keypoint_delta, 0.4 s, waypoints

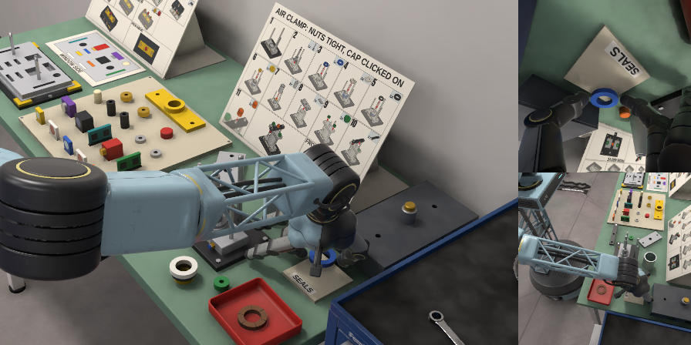R 150 957 1048, 9 91 40, -97 0 22, 54, tips 0 -40 176, 30 124 157, 0 38 178, -30 125 157. Base. Camera 981, 2 60 80, 100 -4 0

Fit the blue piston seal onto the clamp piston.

R501499502490500501510500497t500505500i500500500m500493500r500499500 B500500500
